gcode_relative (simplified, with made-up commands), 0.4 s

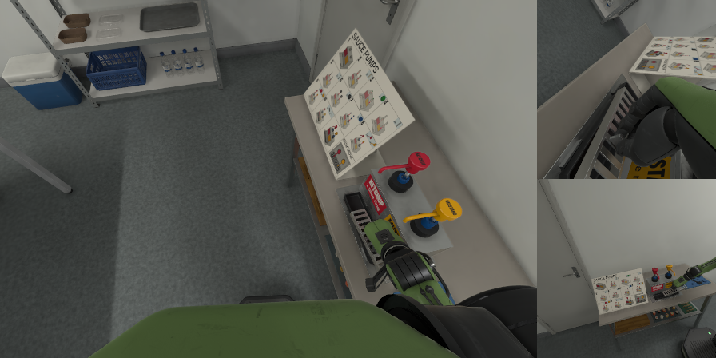R 318 -320 91, 10 -36 -93, 97 25 1, 0, tips 15 42 123, 23 54 125, 6 54 125, -10 43 56. Base. Camera 117 -3 817, 50 -2 -87, -4 -100 0

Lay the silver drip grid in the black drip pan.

G91 G1 X58.9 Y5.6 Z-15.0 A1.2 B-3.9 C-2.3 S0.0
M100 (thumb) -0.8 -0.5 0.9
